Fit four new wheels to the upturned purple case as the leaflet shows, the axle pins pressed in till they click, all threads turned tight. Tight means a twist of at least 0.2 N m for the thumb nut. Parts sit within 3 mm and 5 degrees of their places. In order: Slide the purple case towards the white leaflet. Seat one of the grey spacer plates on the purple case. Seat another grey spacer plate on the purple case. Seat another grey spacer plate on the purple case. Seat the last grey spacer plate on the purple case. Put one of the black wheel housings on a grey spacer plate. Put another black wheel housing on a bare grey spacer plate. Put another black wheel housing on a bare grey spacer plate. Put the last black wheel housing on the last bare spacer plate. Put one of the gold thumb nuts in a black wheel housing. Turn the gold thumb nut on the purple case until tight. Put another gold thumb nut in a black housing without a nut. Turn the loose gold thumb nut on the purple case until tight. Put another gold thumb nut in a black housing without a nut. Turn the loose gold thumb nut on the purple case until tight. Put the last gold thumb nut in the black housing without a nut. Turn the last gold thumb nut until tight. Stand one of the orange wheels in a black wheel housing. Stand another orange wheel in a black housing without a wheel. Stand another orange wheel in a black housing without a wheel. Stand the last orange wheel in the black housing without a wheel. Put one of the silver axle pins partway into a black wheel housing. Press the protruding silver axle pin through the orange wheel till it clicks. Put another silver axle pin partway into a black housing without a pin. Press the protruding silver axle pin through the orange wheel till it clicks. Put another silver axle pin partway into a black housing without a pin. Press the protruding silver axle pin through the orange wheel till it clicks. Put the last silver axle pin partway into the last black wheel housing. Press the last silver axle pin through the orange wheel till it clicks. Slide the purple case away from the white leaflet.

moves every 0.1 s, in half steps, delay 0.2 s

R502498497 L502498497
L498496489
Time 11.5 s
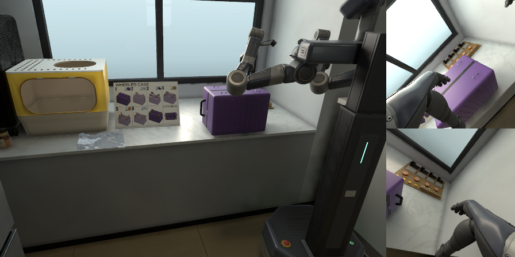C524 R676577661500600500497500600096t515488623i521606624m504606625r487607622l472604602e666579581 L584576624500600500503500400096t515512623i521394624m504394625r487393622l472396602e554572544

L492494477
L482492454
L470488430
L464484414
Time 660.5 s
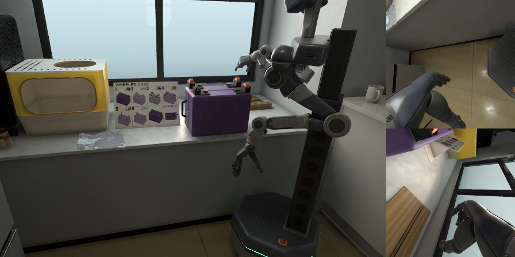C524 R598598737504572569400499506044t515506624i515587626m506544574r490540566l479539559e687589674 L572670512525586456579456458096t515512623i521394624m504394625r487393622l472396602e643595483

R576534575501560498500
R576538571501560498500
R577544566501558498500e481512505
R577554562501558498500e475512506
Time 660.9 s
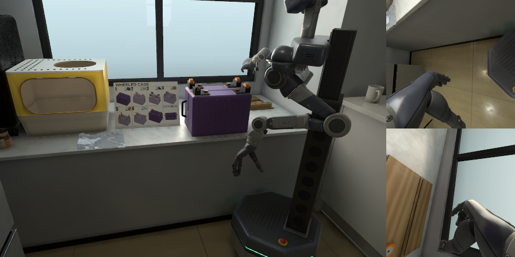C524 R615605754534572561413499549044t515506624i515587626m506544574r490540566l479539559e683593674 L572670512525586455579456458096t515512623i521394624m504394625r487393622l472396602e643595482

R576562556501558498500e470516507
R568574546499554497500e465518507
R560584539499550497500e464520506
R546592528501540498500e464522501
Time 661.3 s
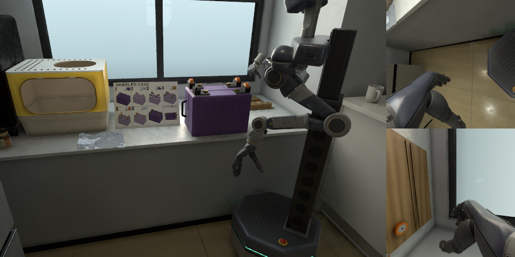C524 R632618766556572542441500580044t515506624i515587626m506544574r490540566l479539559e678596675 L572670512525586455579456458096t515512623i521394624m504394625r487393622l472396602e643595483

R532594517501528498500e469524497
R519576507499516497500
R511552502499508497500
R504526498
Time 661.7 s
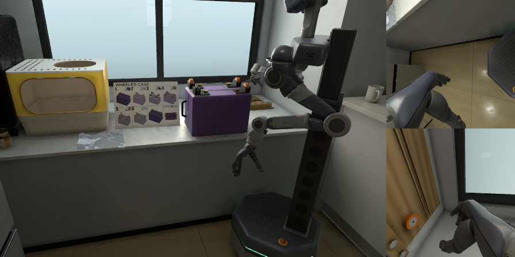C524 R640637771565571528460500592044t515506624i515587626m506544574r490540566l479539559e671600675 L572670512525586455579456458096t515512623i521394624m504394625r487393622l472396602e643595483

hold
hold
hold
L499502497
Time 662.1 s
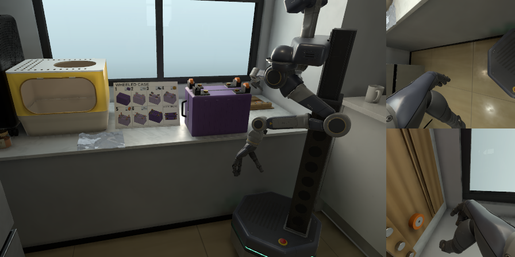C524 R641640770565571527461500592044t515506624i515587626m506544574r490540566l479539559e670601675 L572670512525586455579456458096t515512623i521394624m504394625r487393622l472396602e643595483

R501508498e500508500 L499510497e500510500
R501524498e500526500 L501526498e500528500
R499538497e500540500 L500540500e500542500
R498544499e500544500 L500548500e499546502
R500544500e498542499 L499546497e500544500
